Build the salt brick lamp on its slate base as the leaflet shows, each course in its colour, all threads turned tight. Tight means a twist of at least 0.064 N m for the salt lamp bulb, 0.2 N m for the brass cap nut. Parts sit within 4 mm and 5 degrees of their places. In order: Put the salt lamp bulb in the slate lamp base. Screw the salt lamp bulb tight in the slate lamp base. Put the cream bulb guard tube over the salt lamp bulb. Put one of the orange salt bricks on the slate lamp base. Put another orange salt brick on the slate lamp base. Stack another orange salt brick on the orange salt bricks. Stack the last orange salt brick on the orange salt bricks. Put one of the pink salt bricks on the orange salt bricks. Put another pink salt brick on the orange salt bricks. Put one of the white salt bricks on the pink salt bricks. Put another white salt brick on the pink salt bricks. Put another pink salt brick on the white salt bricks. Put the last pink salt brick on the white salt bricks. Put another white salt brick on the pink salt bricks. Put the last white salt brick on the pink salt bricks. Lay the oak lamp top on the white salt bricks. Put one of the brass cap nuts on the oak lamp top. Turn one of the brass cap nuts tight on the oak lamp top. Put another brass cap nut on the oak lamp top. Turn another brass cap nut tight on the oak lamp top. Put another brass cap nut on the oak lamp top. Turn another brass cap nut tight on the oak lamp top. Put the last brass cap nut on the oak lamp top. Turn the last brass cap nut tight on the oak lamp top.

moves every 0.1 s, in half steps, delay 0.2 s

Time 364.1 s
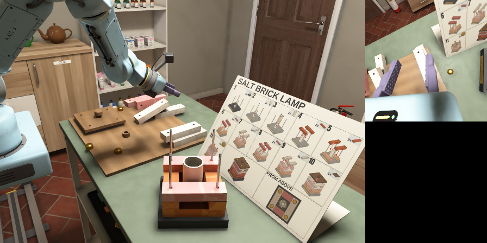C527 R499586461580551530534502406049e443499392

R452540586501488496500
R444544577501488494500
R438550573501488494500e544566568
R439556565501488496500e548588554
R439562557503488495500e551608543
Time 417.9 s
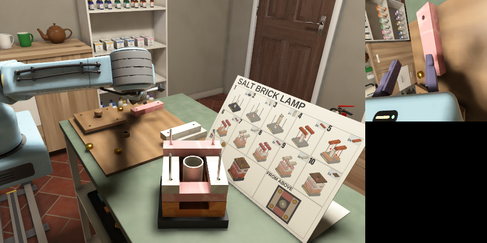C527 R462621523514564576550561439049e471552411

R498502498484508470500
R500504500484506470500
R500504500484504470500
R500502500483504468500
R498500498483504468500
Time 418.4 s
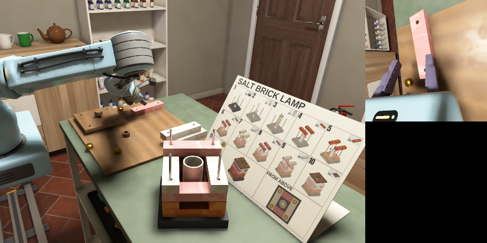C527 R462622523538568563559534427049e469545423

R498502498484504470500
R500500500486502472500
R500500500489500477500
R498500500492500485500
R500500500
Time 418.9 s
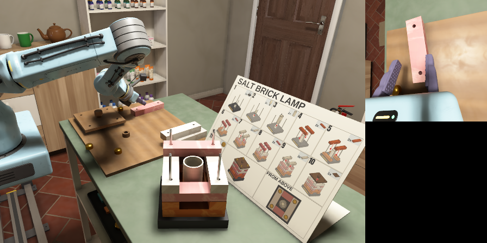C527 R462622523558563552563506423049e466540438

hold
hold
hold
R500514500
R498530498500500498500
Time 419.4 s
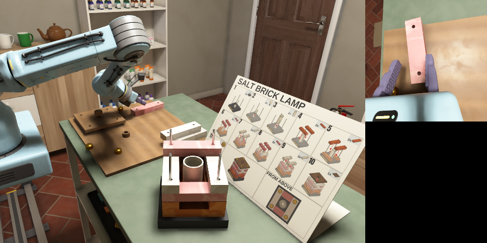C527 R462622523561561550563501423049e465540442

R498540500
R500540500
R500532500
R500522500
R498512500
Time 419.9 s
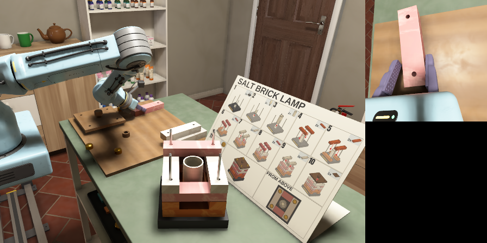C527 R462631522561561550563500423049e466547444

hold
hold
hold
R500500502498500500484
R498498502
R496498503
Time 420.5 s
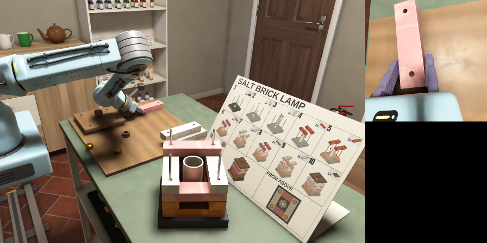C527 R461633522561561550563500423049e466549444

R496500503
hold
hold
R500500500500500500490
hold
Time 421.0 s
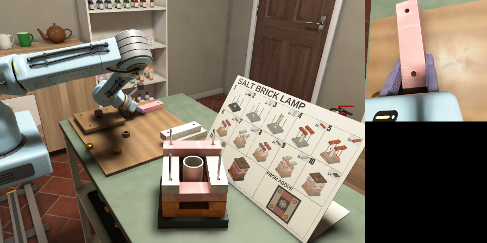C527 R461633523561561550563500423040e466549445

hold
hold
hold
R500490500
R502476500
R507458493
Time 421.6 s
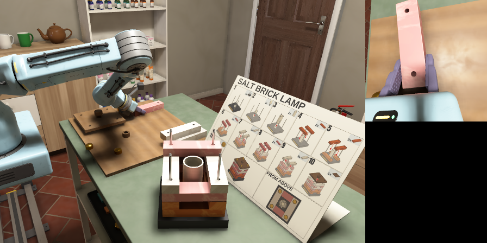C527 R461633523561561550563500423040e466549445

R516446484502502500500e499456468
R530440469502506500500
R546436457502510500500
R557432445500512500500
R562434439500514498500
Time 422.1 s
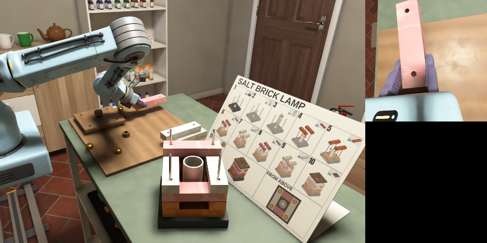C527 R465622519562562549562500421040e465538439

R561438435502514498500e485444425
R561440431502512498500e483448422
R560444427500512500500e477448424
R558446425500514500500e471448427
R557450419502514500500e468452428
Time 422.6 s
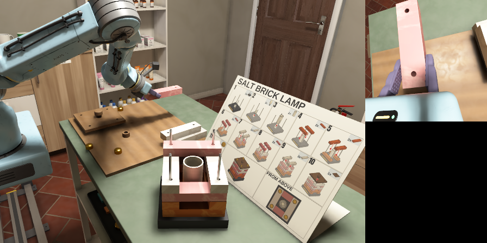C527 R481604502567562541552500415040e461521419

R553452416502512498500e466456430
R548456412500512498500e466464430
R546460409500514500500
R541466403500514500500
R533468402502514498500
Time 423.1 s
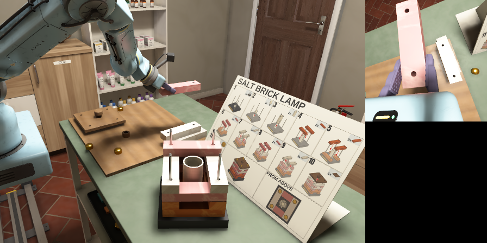C527 R496591480572562532542500409040e452508400

R528472399502514498500
R524476396500514498500e457480435
R517480395500512498500
R513482393500512500500
R509486392500514500500
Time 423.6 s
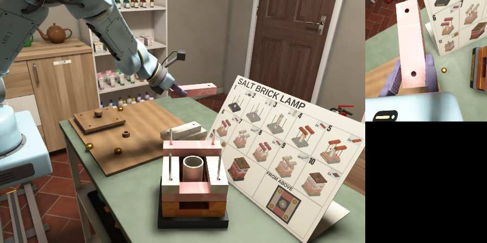C527 R505583452576561523529500404040e440499382

R505488394500514498500
R503492391502514498500e451496440
R498492389502512500500e449500443
R497494391500512500500e448500449
R495494396500514498500
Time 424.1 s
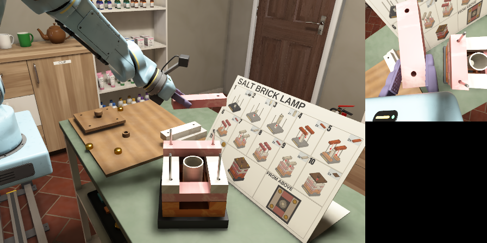C527 R507579422578561513517500402040e426496367

R495496396500514498500
R494498404500512500500
R494498426500508500500
R494498446500506498500
R498498472
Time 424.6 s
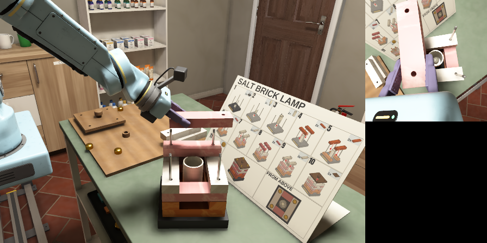C527 R506579393579561504506499400040e413495356

R501498492
hold
hold
hold
hold
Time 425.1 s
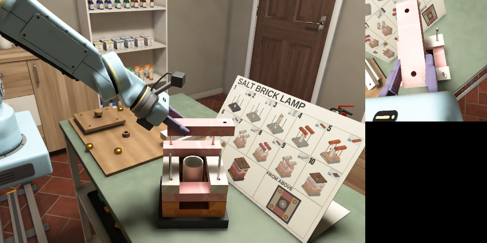C527 R505578385579561502503499400040e409495353

hold
R495504482502500498500
R491510463
R487516449502500498500
R488518447502500498500
R490518459
R495512478
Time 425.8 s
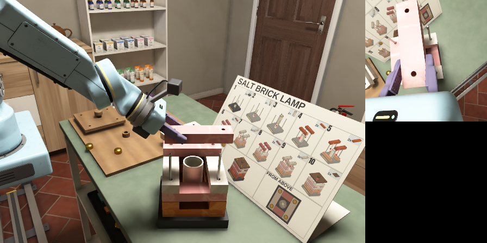C527 R504581379580560502503500400040e406499348

hold
R500500498
hold
hold
hold
R500502500
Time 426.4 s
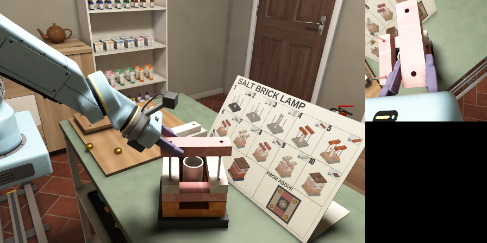C527 R502584373580560502503500400040e404502343

R500506500
R500508500
R498510500
R498510500
R500508500
hold
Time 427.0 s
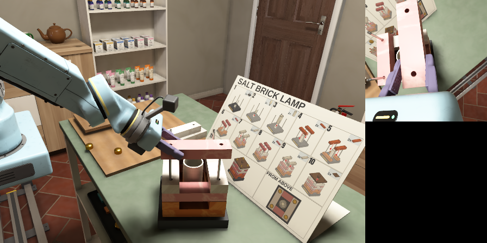C527 R502586373580560502503500400040e404505341

hold
hold
R498512500
R498528500
R500544500502500500500
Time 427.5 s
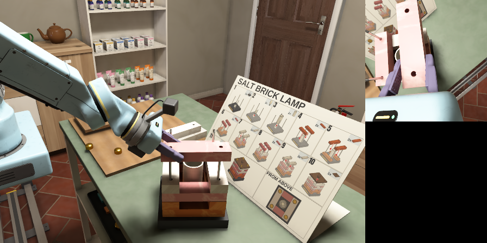C527 R502588373580560502503500400040e405506340

R500552502
R500550502
R500540500500500500500
R500524500
R498510500
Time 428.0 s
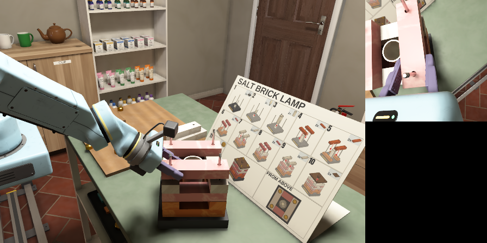C527 R503601373579561502503500400040e410519334

R498502500
hold
hold
R500500500500500500510
R500500498500500500509
hold
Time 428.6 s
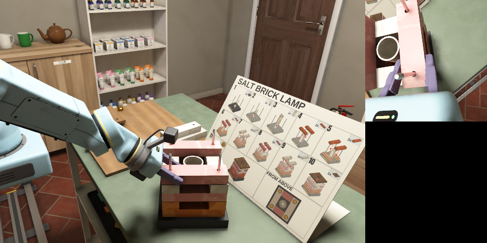C527 R502603373579561502503500400040e410520333

hold
hold
hold
hold
R490484499
R478466499
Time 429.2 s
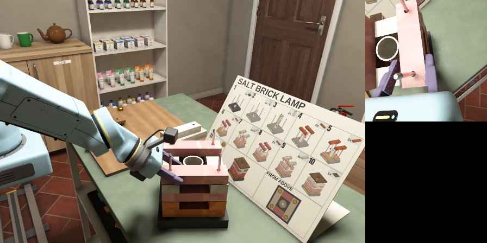C527 R502603373579561502503500400049e410520333

R468446503500498500500
R467434511500496500500
R476432532500492500500
R486442557500488500500
R497464579500486500500
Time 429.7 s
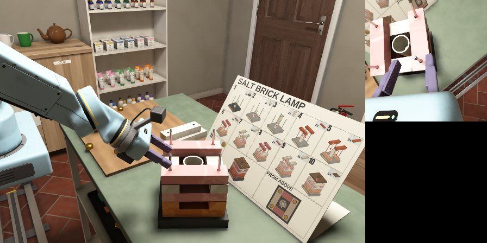C527 R496590374579561504505500400049e402509337

R504480596500486500500
R507494604500484500500
R505500606500484500500
R505506604500484500500
R505508606500484500500
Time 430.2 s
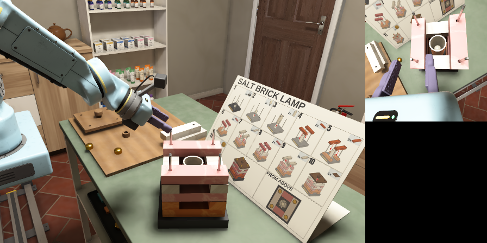C527 R495583399578561515519500402049e407499347

R505512604500484500500
R505516604500484500500
R504520602500484500500
R504524602500484500500
R504532598500484500500e573540546
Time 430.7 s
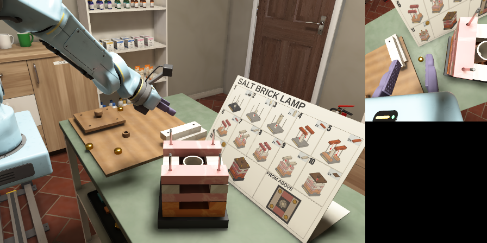C527 R497586428575561527533500406049e425502358

R504542596500484500500e575552544
R504554584500484500500e572562538
R502568572500484500500e569576531
R501576552500484500500e559584516
R501578534500486500500e547586505
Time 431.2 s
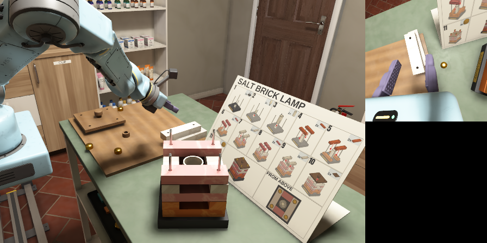C527 R498598454570561537547500412049e446514371

R499566518500490500500
R499552508500492500500
R499526504
hold
hold
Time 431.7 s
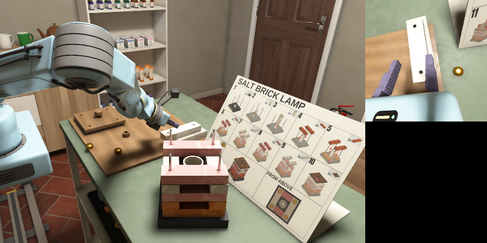C527 R498616461566561544556500417049e457534373

hold
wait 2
R502512498
R504526497
R506536497500498502500
R504540497
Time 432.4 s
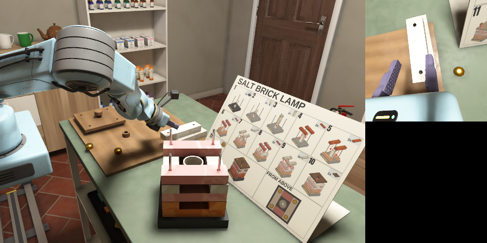C527 R498617461566561544556500417049e458536373

R502532498
R500522500
R500510500
hold
hold
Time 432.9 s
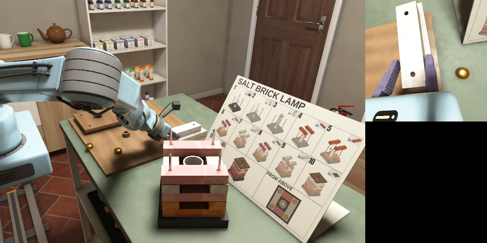C527 R499626461565562545557500418049e460545372

R498500502500500500484
R496502503
R496502503
R498502502
hold
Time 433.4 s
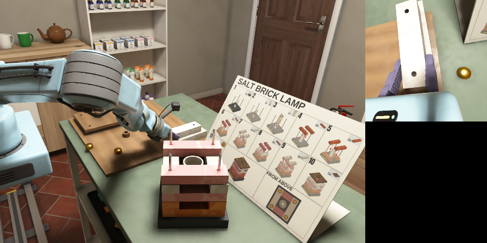C527 R498626461565562545557500418040e460545372

hold
R498492502500500500490
R498480500
R499462494500496498500
R498448486502492498500
R496436474502486500500
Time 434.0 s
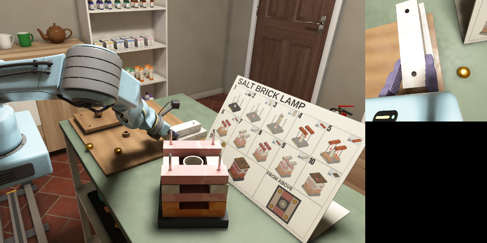C527 R498623461564562545557500418040e460543373

R494430460500480500500
R493428449500474500500
R494430440502472500500
R492430432502470500500
R492434430502470500500
